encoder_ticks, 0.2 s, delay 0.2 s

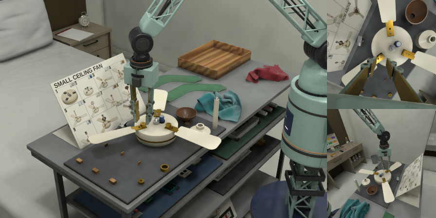R joints -15 42 102 -1 36 122, 789 199 940, 0 0 -100, -96 28 -1, 39. Torso joints 148. Base. Camera 627 1719 1885, 4 -86 -51, -100 -5 0
1879,2525,3204,2042,2461,3434,39,148,0,0,2048

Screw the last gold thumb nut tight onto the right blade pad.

1826,2531,3172,2044,2489,3139,39,148,0,0,2048
